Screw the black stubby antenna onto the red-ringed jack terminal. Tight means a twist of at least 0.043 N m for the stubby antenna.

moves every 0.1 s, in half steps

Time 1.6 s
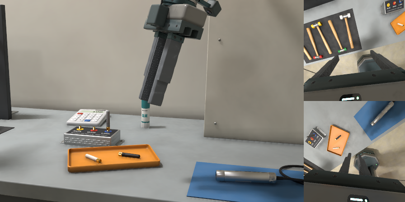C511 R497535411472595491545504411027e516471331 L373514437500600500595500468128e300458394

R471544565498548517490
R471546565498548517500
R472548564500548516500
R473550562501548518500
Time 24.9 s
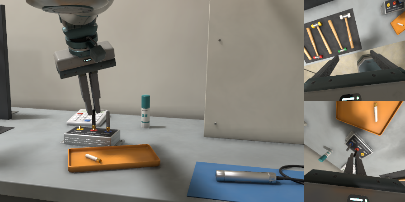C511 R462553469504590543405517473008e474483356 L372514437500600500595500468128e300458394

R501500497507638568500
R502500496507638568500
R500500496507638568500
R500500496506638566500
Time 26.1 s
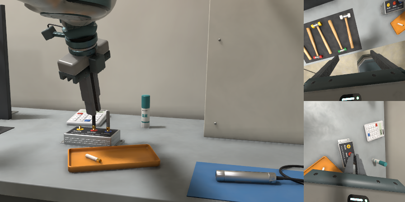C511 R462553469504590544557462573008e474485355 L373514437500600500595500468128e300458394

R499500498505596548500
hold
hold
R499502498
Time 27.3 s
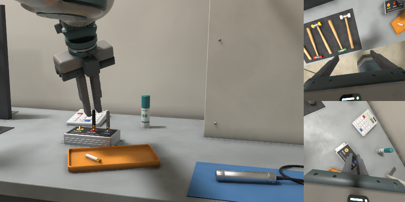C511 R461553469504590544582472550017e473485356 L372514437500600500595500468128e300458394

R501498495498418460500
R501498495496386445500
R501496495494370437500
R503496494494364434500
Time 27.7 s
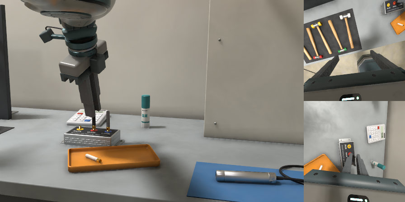C511 R462553469504590544530457585017e474484355 L373514437500600500595500468128e300458394

R501496495494362434500
R501498495494362434500
R501498497494362434500
R501498497494362434500
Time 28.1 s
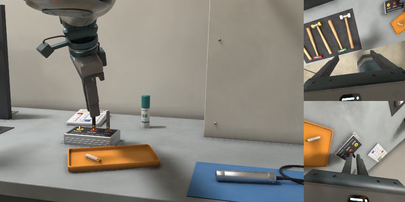C511 R462553469504590544449464578017e474484355 L373514437500600500595500468128e300458394

R501496497494362434500
R501496495496362433500
R500496496496362433500
R501496495496362433500
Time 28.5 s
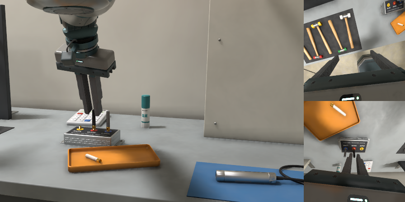C511 R462553469503590544402494520017e474483355 L373514437500600500595500468128e300458394

R500496496493364432500
R500498496493364432500
R500498496493362432500
R501498495494362434500
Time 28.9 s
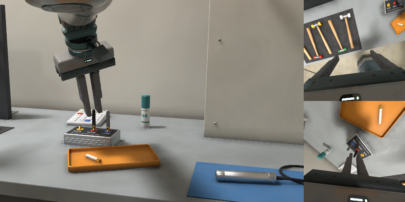C511 R462553469504590543419529449017e473483356 L372514437500600500595500468128e300458394

R500498493494362434500
R500498493494362434500
R501498495494362434500
R501496495494362434500
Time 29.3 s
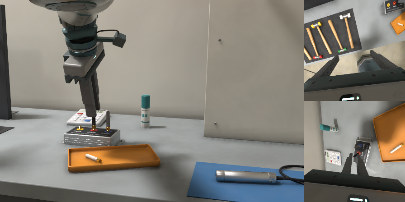C511 R462553469504590544489544411017e474482356 L373514437500600500595500468128e300458394

R501496495494370437500
R501496495496404454500
R501498495498444473500
hold
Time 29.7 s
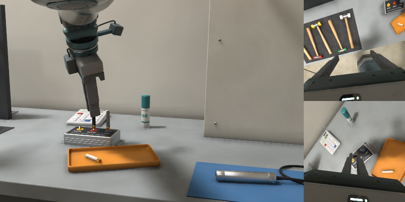C511 R462553469504590544543538418017e474482355 L373514437500600500595500468128e300458394

R500498496500492496496
R500498496
hold
R501496495500500500497
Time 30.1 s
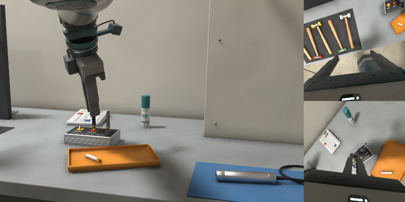C511 R462553469504590544546537419010e474482356 L372514437500600500595500468128e300458394

hold
R501496497501500502497
hold
hold
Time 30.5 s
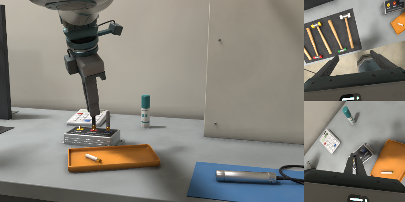C511 R462553469503590543545537419009e474482356 L373514437500600500595500468128e300458394

R500496496502508503500
R500496496502542520500
R500496496504582539500
R500496496506614554500
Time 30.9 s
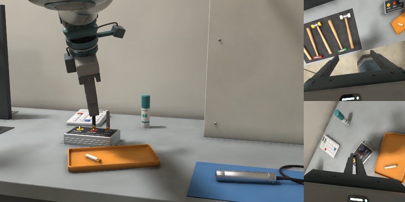C511 R462553469504590543519542411010e474482356 L373514437500600500595500468128e300458394

R500498496506630563500
R498498497508636567500
R499498498508638567500
R501498497508638567500
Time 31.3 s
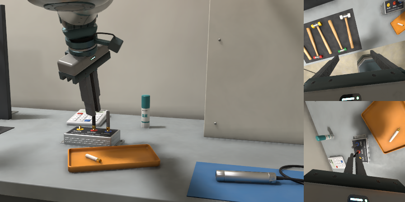C511 R462553469504590543442537428009e474482356 L373514437500600500595500468128e300458394

R501498497507638568500
R501498497507638568500
R501500497507638568500
R501500497507638568500
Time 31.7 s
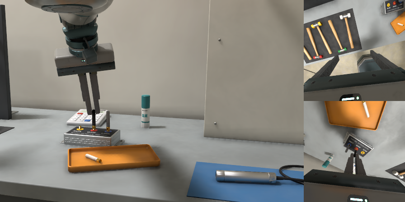C511 R462553469504590543401508492008e473483356 L372514437500600500595500468128e300458394

R502500496507638568500
R500500496506638566500
R500500496506638566500
R500500496506638566500
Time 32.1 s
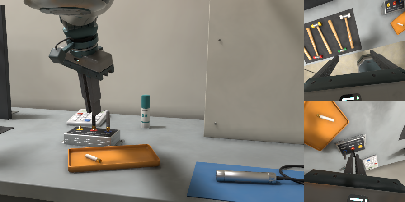C511 R462553469504590543425474561009e473483356 L373514437500600500595500468128e300458394

R500500496508638567500
R500500496508638567500
R498500497508636567500
R498500497507636568500
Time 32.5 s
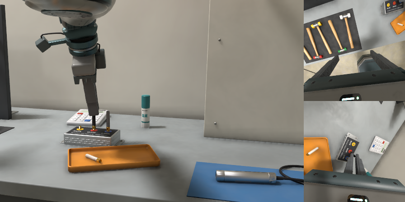C511 R462553469504590544498456590009e474484355 L373514436500600500595500468128e300458394

R498500497507636568500
R498500497507638568500
R499500498507632565500
R499500498505596548500
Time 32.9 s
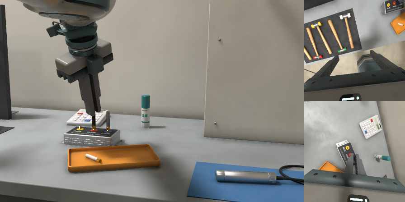C511 R462553469504590544572467562009e474485355 L372514436500600500595500468128e300458394

R499500498503556529500
hold
hold
hold
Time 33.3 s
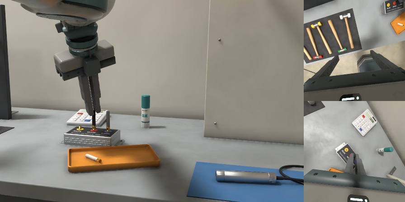C511 R462553469504590543583473549008e473485355 L373514437500600500595500468128e300458394

hold
R499500498502498499509
hold
hold
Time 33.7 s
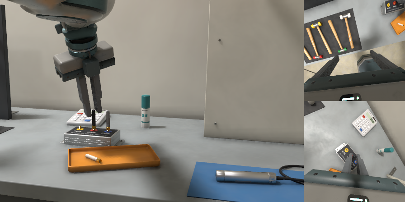C511 R461553469504590543583473549017e473486355 L372514437500600500595500468128e300458394

R501496495
R501496495501494497500
R501496495498458480500
R501498495496418461500
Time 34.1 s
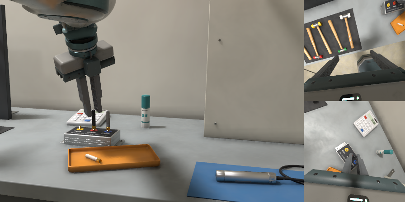C511 R462553469504590544576469557017e474486355 L373514437500600500595500468128e300458394

R501498495496386445500
R501498495495370436500
R501496495494364434500
R501496495494364434500
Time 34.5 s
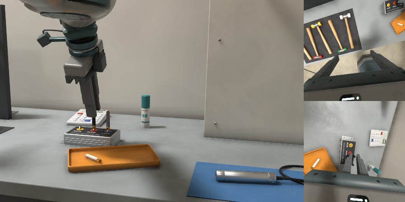C511 R462553469504590544509456589017e474485355 L373514437500600500595500468128e300458394

R500496496494362434500
R502498496494362434500
R502498496494362434500
R501498495494362434500
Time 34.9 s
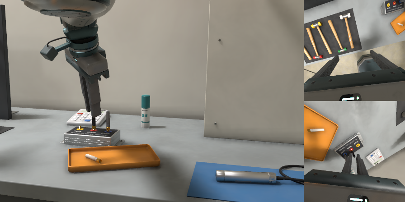C511 R462553469503590543433470568017e474484356 L373514437500600500595500468128e300458394

R500496496496362433500
R500496496496362433500
R500496496496362433500
R500498496494362434500
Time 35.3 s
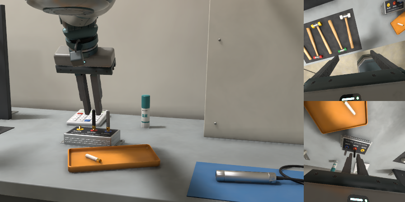C511 R462553469504590544400503501017e474483355 L373514437500600500595500468128e300458394

R500498496493362432500
R500498496493362432500
R501496495496362433500
R501496495494364434500
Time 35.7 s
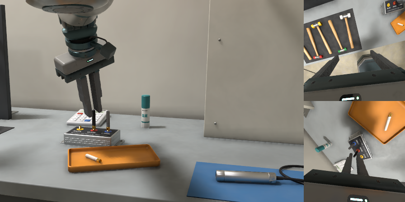C511 R462553469504590544433535434017e474483356 L372514437500600500595500468128e300458394

R501496495494364434500
R501498495494362434500
R501498495493362432500
R501498495495368436500
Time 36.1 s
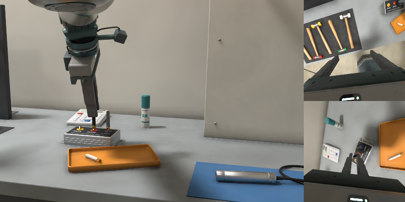C511 R462553469504590544510543410017e474482356 L373514437500600500595500468128e300458394

R501498495496404454500
R501498495498444473500
hold
R500498496500494496496
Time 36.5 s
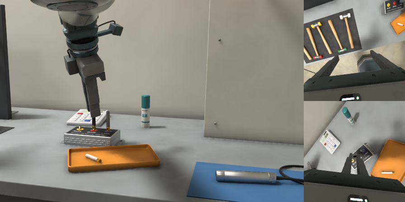C511 R462553469504590544545538419017e474482355 L373514437500600500595500468128e300458394

hold
R500496496500500500497
hold
R500496496500500500497
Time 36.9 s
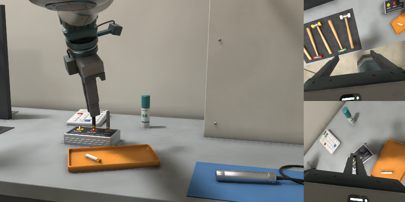C511 R462553469504590544545537419010e474482356 L373514437500600500595500468128e300458394

hold
R500496496500506504500
R500496496503542521500
R500496496505582541500
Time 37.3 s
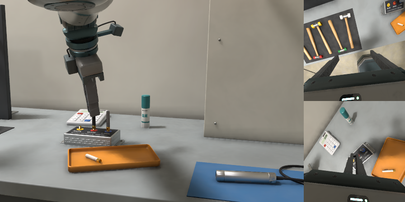C511 R462553469504590543535539415010e474482356 L373514437500600500595500468128e300458394

R500496496507614556500
R500498496506630563500
R498498497507636565500
R498498497508638567500
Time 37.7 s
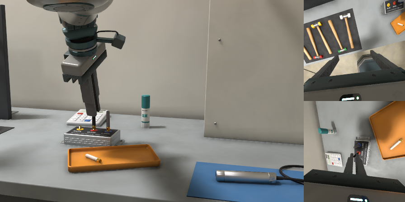C511 R462553469504590543460541418010e474482356 L372514437500600500595500468128e300458394

R499498498508638567500
R501498497507638568500
R501498497507636568500
R501500497507636568500
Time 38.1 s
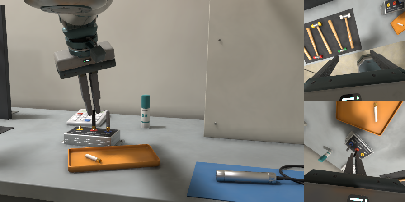C511 R462553469504590543405517473008e473483356 L372514437500600500595500468128e300458394

R501500497508638567500
R502500496508638567497
R500500496507638568500
R500498496507638568500
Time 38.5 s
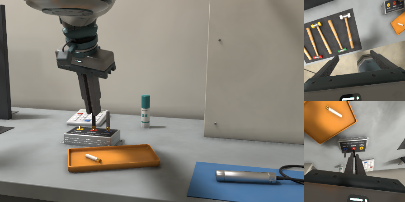C511 R462553469504590544413482545008e474484355 L373514437500600500595500468128e300458394

R500500496507638568500
R500500496507638568500
R500500496507638568506
R498500497507638568500
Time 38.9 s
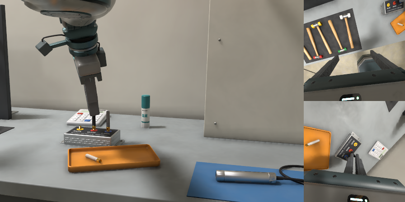C511 R462553469504590544478458588009e474484355 L373514436500600500595500468128e300458394

R498500497507638568500e488504503
R498502497507638568506
R499500498507638568500
R501500497506630563500
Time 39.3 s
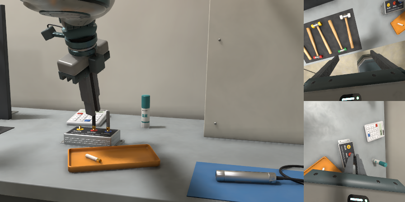C511 R461553469504590543557462573009e474484355 L372514437500600500595500468128e300458394

R501502497505596548500
R502502496
hold
R501502495500508504500
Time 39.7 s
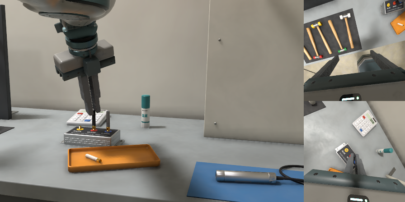C511 R462553469503590544583473549008e474485355 L373514437500600500595500468128e300458394

hold
hold
hold
R501502495499500498510
R501502495499500498509
